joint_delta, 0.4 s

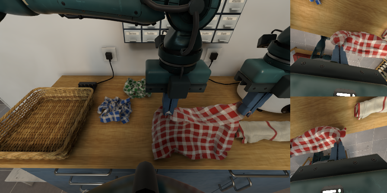R joints 133 65 -106 129 -62 97 -117, 314 -246 1136, 1 0 -100, 0 -100 0, 2. L joints 122 6 -93 102 -59 85 -86, 315 -56 1135, 1 0 -100, 1 -100 0, 2. Torso joints 424. Base. Head 0 42. Camera 113 0 1359, 74 0 -67, 0 -100 0

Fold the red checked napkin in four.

R469472455459448453466498 L472498460466468481456498 B500500500
